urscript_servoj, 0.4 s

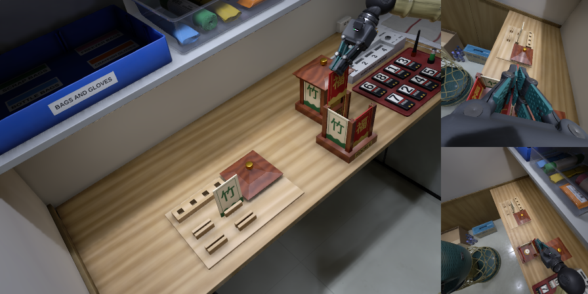R joints 95 58 101 102 131 67 -46, 733 -164 1205, 2 77 -64, 100 -3 0, 3. Torso joints 649. Camera 133 641 1901, 62 -34 -71, -61 -77 -17
servoj([1.6608, 1.0123, 1.7602, 1.7811, 2.2852, 1.1768, -0.8069])
rq_move(247)
set_torso([0.649])

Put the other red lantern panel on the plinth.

servoj([1.6507, 1.0162, 1.7549, 1.7868, 2.2805, 1.1665, -0.8150])
rq_move(255)
